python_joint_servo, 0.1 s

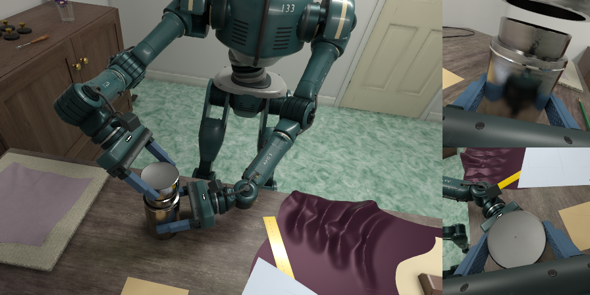R joints 61 26 -32 58 -93 91 -66, 610 -168 179, 7 72 -69, 99 -11 0, 79. L joints 48 -15 -28 26 -70 42 -107, 614 -176 62, 37 -92 -10, -93 -37 1, 79. Torso joints 375. Camera 977 -31 613, -75 -4 -66, -13 99 9
right.servo_j([1.067, 0.457, -0.565, 1.009, -1.631, 1.587, -1.155])
right.gripper.move(0.079)
left.servo_j([0.831, -0.263, -0.491, 0.449, -1.214, 0.730, -1.860])
left.gripper.move(0.079)
torso.move(0.375)

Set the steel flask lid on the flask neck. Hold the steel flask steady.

right.servo_j([1.077, 0.446, -0.570, 0.984, -1.629, 1.592, -1.177])
right.gripper.move(0.069)
left.servo_j([0.831, -0.262, -0.492, 0.449, -1.215, 0.730, -1.857])
left.gripper.move(0.069)
